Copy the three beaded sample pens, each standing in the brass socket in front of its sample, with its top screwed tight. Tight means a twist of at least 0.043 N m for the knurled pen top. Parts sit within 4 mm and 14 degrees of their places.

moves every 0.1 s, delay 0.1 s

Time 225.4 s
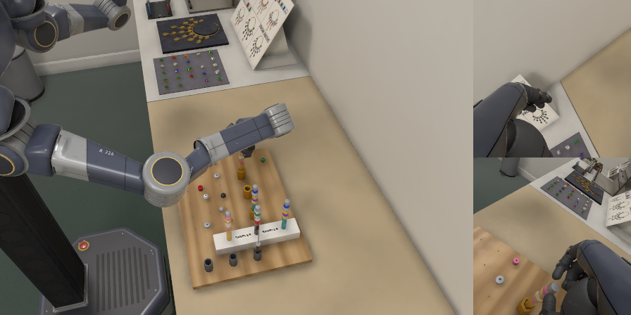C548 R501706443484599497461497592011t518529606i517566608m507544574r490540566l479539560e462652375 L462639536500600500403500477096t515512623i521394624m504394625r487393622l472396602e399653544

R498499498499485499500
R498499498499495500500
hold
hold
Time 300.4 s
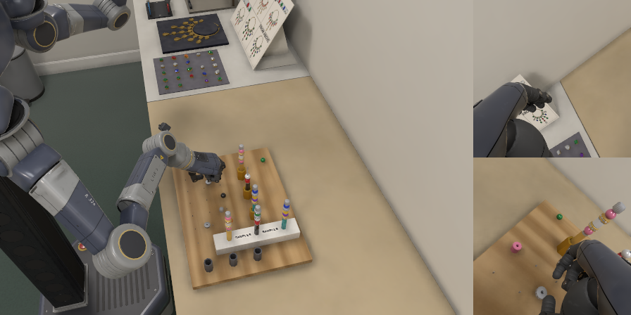C548 R476731437502600504594497533014t518527606i517567608m506544574r490540566l478539559e440678347 L462639536500600500403500477096t515512623i521394624m504394625r487393622l472396602e399653544

hold
R499502499
R499506499
R499512499500501500500
R499516499
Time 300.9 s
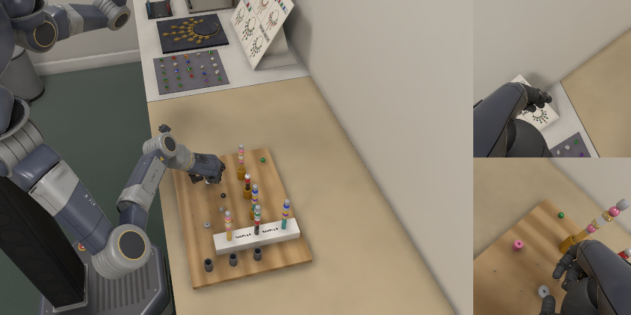C548 R476734437502600504594497533014t518527606i517567608m506544574r490540566l479539559e439680347 L462639536500600500403500477096t515512623i521394624m504394625r487393622l472396602e399653544

R499515499
R499510499e500501501
R499505499
hold
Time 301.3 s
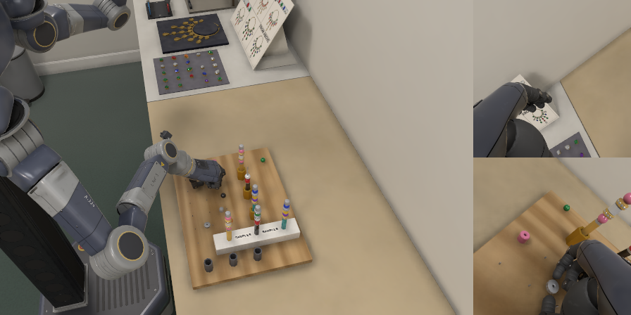C548 R476739437502600504594497533013t518527606i517567608m506544574r490540566l479539559e438681347 L462639536500600500403500477096t515512623i521394624m504394625r487393622l472396602e399653544

Rt500500501
hold
hold
Rt499500501
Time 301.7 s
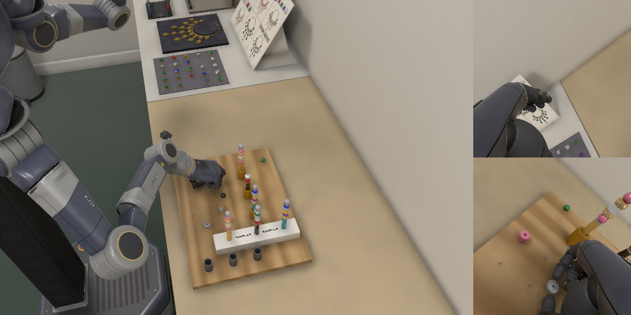C548 R476739437502600504594497533013t518527606i517567608m506544574r490540566l479539559e438681347 L462639536500600500403500477096t515512623i521394624m504394625r487393622l472396602e399653544

Rt500505501i501495500
Rt500505500
Ri500495500
Ri500495500
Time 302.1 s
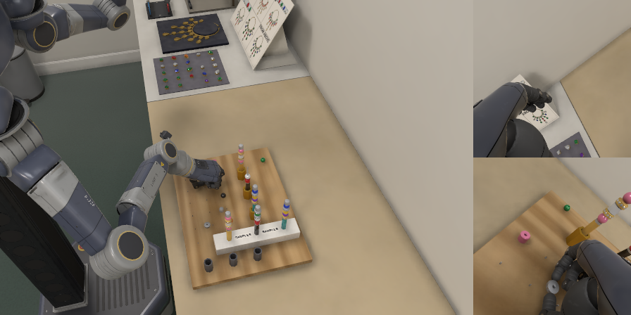C548 R476739437502600504594497533007t517531606i518562608m506544574r490540566l479539559e438681347 L461639536500600500403500477096t515512623i521394624m504394625r487393622l472396602e399653544

R500500500i500495500
R500496499t500498500i500499499r500500499
R499489499t500501499i500498498m500500498r500500497l500500498
R500480499m500500497l501500497
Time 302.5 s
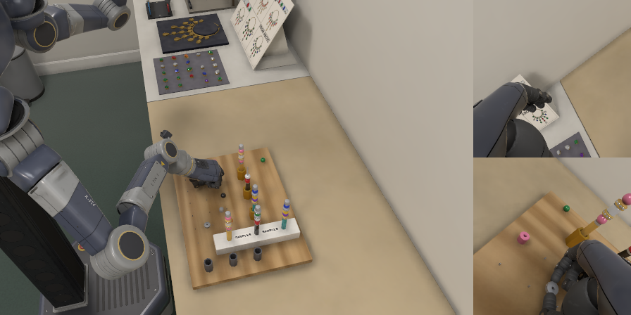C548 R476738437502600504594497533007t517530606i518560608m506544574r490540566l479539559e438681347 L462639536500600500403500477096t515512623i521394624m504394625r487393622l472396602e399653544

R501471499t501504498i501496499m500500497r500500497
R505460497t501503499m500500497r500500497l501501497e513484497
R512453494m500500497e516478495
R521452489t500503499m500500497r500500497l500500498e515475493
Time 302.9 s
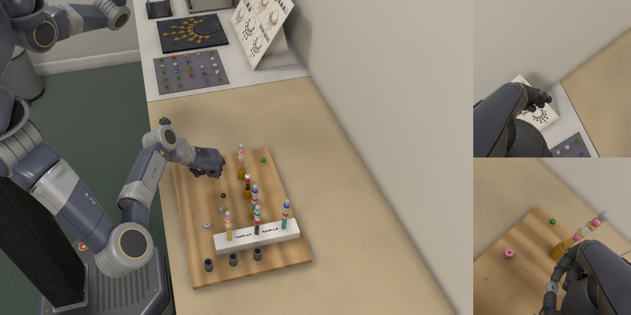C548 R479720435502600504594497533005t518532606i519560608m506544570r490540561l479540555e443674346 L462639536500600500403500477096t515512623i521394624m504394625r487393622l472396602e399653544

R530456485m500500497r500500497l500500498e513474491
R538464482m500500497l500500498e511475490
R541472480e508478491
R538478482i500496498m500501498r499501499l500501499e505482493
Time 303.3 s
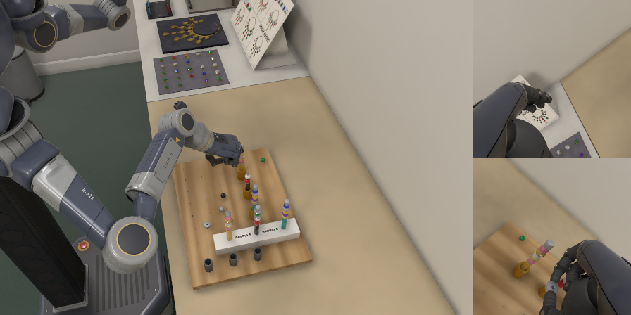C548 R493705429502600504594497533004t518532606i519560608m506544566r491540559l479540553e447665342 L462639536500600500403500477096t515512623i521394624m504394625r487393622l472396602e399653544

R530484485
R520490490
R511494494m500500499r500501499
R504498497
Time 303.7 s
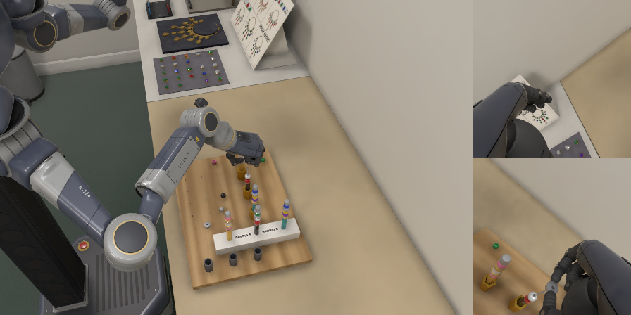C548 R505699424501600504594497533005t518532606i518560608m506545565r490541558l478541553e449659340 L462639536500600500403500477096t515512623i521394624m504394625r487393622l472396602e399653544

hold
hold
R499505500
R499511500500500499500
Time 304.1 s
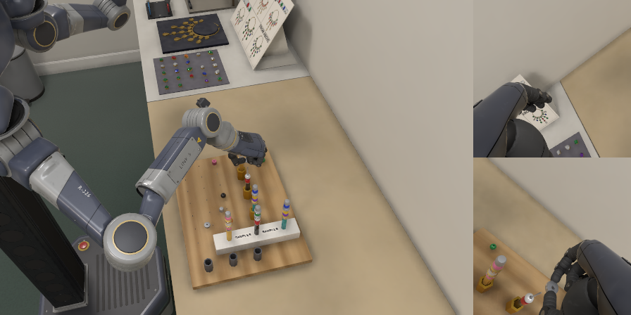C548 R506700424502600504594497533005t518532606i518560608m506545564r490542558l478541552e449659340 L462639536500600500403500477096t515512623i521394624m504394625r487393622l472396602e399653544

R499513500
R499511499
R499509499
R499509499
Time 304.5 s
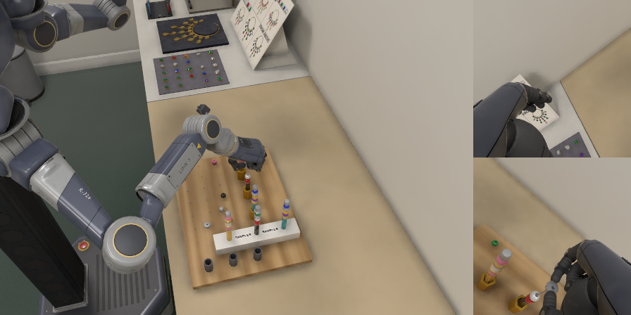C548 R506705424502600504594496533005t518532606i518560608m506545564r490542558l478541552e448662341 L462639536500600500403500477096t515512623i521394624m504394625r487393622l472396602e399653544

R499514499e499504501
R499518500
R499516500
R499511499
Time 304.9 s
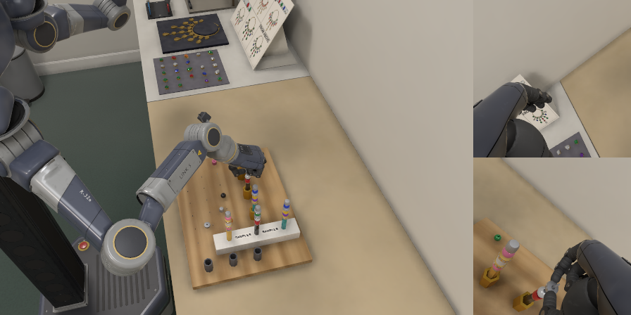C548 R506711424502600504594497533005t518532606i518560608m506545564r490542558l478541552e446664341 L462639536500600500403500477096t515512623i521394624m504394625r487393622l472396602e399653544

R499505499
hold
hold
Rt500501499i500498499
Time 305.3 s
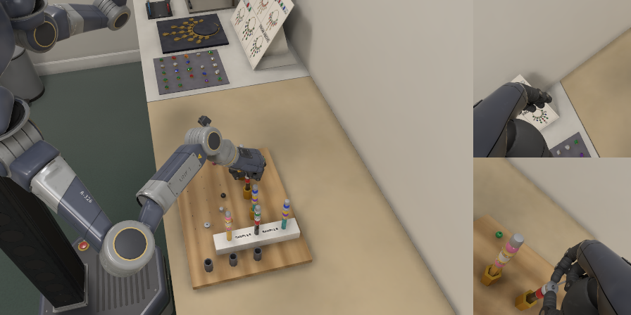C548 R506714424502600504594496533005t518532606i518560608m506545564r490542558l478541552e446666341 L462639536500600500403500477096t515512623i521394624m504394625r487393622l472396602e399653544

Rt500500499i500499500
Rt500498500i500502500
Rt500496501i500503500
Rt500495502i500504500
